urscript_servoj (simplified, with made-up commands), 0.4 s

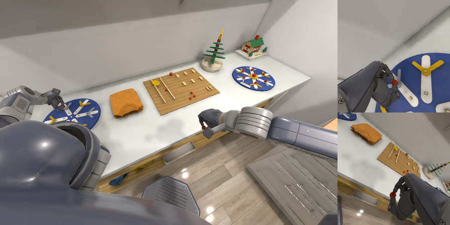R joints 41 93 -94 123 62 -59 51, 392 -38 133, 0 0 -100, 77 64 0, 5, tips 17 32 107, 18 60 108, 6 46 63, -10 43 56, -22 42 51. L joints 96 80 -96 40 97 -43 -15, 301 807 36, 0 0 -100, -70 -71 0, 5, tips 18 -32 107, 18 -60 108, 7 -45 63, -10 -43 55, -22 -42 51. Torso joints 581. Base. Head 20 53. Camera 102 28 584, 56 20 -80, 34 -94 0
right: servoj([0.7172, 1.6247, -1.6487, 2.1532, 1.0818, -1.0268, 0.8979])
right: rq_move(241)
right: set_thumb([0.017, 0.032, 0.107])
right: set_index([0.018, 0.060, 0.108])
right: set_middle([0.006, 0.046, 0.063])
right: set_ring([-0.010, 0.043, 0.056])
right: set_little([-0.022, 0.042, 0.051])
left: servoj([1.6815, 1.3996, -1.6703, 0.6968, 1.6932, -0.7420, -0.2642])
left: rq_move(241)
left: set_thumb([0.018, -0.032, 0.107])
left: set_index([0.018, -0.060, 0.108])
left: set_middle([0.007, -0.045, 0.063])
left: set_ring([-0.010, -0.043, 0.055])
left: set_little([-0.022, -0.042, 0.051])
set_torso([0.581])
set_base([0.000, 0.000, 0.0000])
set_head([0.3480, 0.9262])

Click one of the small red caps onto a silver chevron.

right: rq_move(255)
right: set_thumb([0.017, 0.036, 0.104])
right: set_index([0.019, 0.054, 0.105])
right: set_middle([0.006, 0.045, 0.063])
right: set_ring([-0.010, 0.043, 0.055])
right: set_little([-0.021, 0.041, 0.051])
left: servoj([1.6787, 1.3991, -1.6677, 0.6894, 1.6921, -0.7416, -0.2692])
left: rq_move(255)
left: set_thumb([0.018, -0.036, 0.104])
left: set_index([0.019, -0.055, 0.105])
left: set_ring([-0.010, -0.044, 0.055])
set_base([0.000, 0.000, 0.0002])
set_head([0.3452, 0.9262])
